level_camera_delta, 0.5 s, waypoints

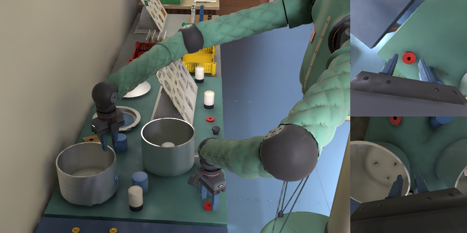R -233 912 1309, 0 100 0, 74 0 67, 32. L 118 1027 1142, 0 100 0, -51 0 86, 55. Base. Camera 1058, 0 52 86, 100 0 0

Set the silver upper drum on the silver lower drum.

R499558500500499501500 L500500500 B500500500
